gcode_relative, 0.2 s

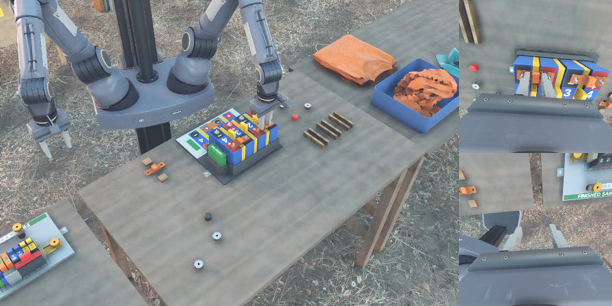R 371 -365 216, 1 0 -100, 34 -94 0, 57. L 417 320 140, 0 0 -100, 34 -94 0, 23. Base. Camera 1471 -210 1213, -65 24 -72, 35 94 0

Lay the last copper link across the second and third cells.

T2 G91 G1 X-0.3 Y-3.7 Z24.2
